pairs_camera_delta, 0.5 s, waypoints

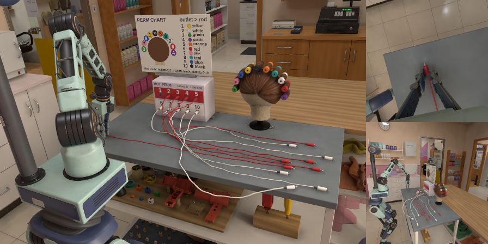R -383 51 1541, -9 86 50, 43 -42 80, 12. Base. Camera 702, -8 -90 -43

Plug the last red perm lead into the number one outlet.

position x=+3 y=-19 z=-7 rotation rx=-0.2 ry=+3.7 rz=+1.6 grip=-12 | base forward=+0 left=+0 turn_left=+0.0
